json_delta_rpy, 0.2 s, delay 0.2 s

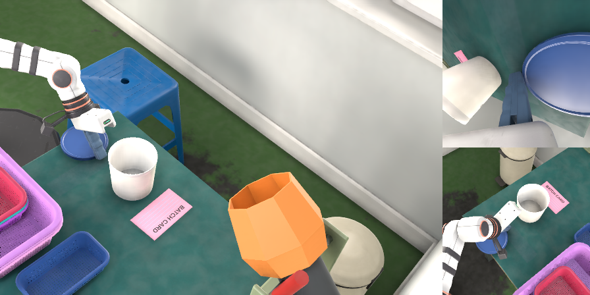R 439 -409 19, 40 -40 -83, -58 58 -56, 0. Camera 565 -1288 1059, 12 66 -74, 99 -4 13

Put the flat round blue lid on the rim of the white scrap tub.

{"arm": {"position": {"x": -14.2, "y": 12.6, "z": 15.0}, "rotation": {"roll": -4.5, "pitch": -5.5, "yaw": 1.5}, "grip": 0.21}}
